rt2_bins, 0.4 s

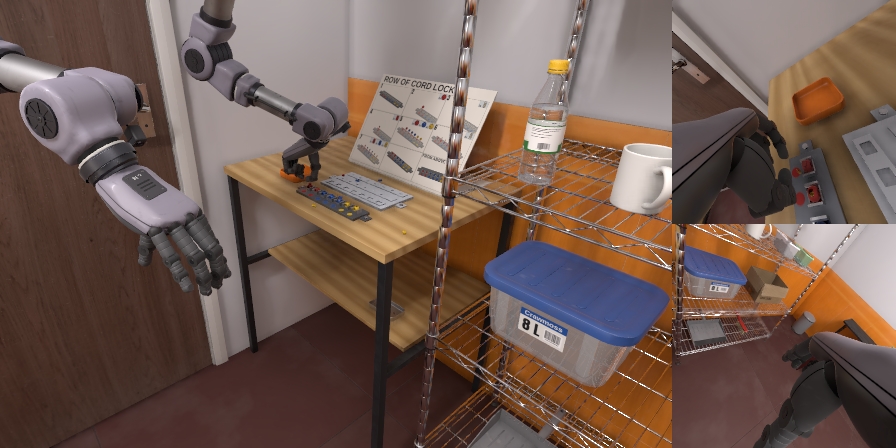R 167 -271 969, 0 0 -100, 100 0 0, 96, tips 15 -12 123, 26 105 124, 5 106 125, -16 106 122, -40 102 103. L 56 360 839, 0 0 -100, 96 -27 0, 4, tips 15 -33 108, 22 -60 110, 5 -43 74, -11 -40 66, -27 -38 59. Base. Camera 524 -649 1273, -31 83 -45, 94 34 -1

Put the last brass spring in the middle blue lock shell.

0 128 128 128 128 128 128 0 128 128 128 128 128 128 128 128 128 128 128 128 128 128 128 128 128 127 128 128 128 244 128 128 128 128 128 128 128 128 128 128 128 128 128 128 128 128 128 128
